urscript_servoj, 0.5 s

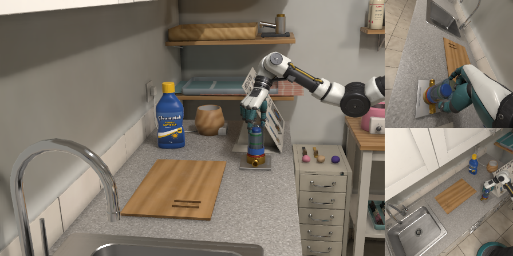R joints 46 25 73 51 -98 -49, 581 -342 140, 0 -1 -100, 63 78 -1, 44, tips 15 6 124, 15 87 125, 6 44 74, -10 40 66, -21 39 60. Torso joints 440. Base. Camera 740 1132 603, 4 -95 -30, -100 -3 -4
servoj([0.8043, 0.4405, 1.2800, 0.8894, -1.7158, -0.8507])
rq_move(138)
set_thumb([0.015, 0.006, 0.124])
set_index([0.015, 0.087, 0.125])
set_middle([0.006, 0.044, 0.074])
set_ring([-0.010, 0.040, 0.066])
set_little([-0.021, 0.039, 0.060])
set_torso([0.440])
set_base([0.000, 0.000, 0.0000])

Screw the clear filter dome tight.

servoj([0.9554, 0.4178, 1.0228, 0.9283, -1.8421, -1.2108])
rq_move(168)
set_thumb([0.015, 0.013, 0.124])
set_index([0.015, 0.077, 0.125])
set_base([0.000, 0.000, -0.0003])
